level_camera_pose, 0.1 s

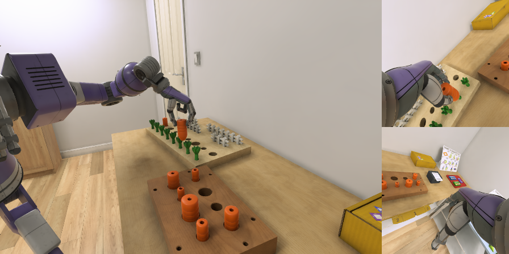R -315 109 297, 0 100 0, 84 0 -55, 96, tips 15 -12 123, 21 106 124, 4 106 125, -13 107 122. L -46 225 717, 0 100 1, -99 0 -11, 29, tips 15 -24 124, 24 -68 125, 6 -68 125, -10 -42 56. Base. Camera 391, -2 32 95, 100 5 0
R421527324500600500584500445096t500500500i500500500m500500500r500500500 L488556429500600501401500489029t500500500i500500500m500500500r500500500 B500500500

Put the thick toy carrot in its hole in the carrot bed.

L493556413500600500401500488014t501486496i499508498m500506498r500501500
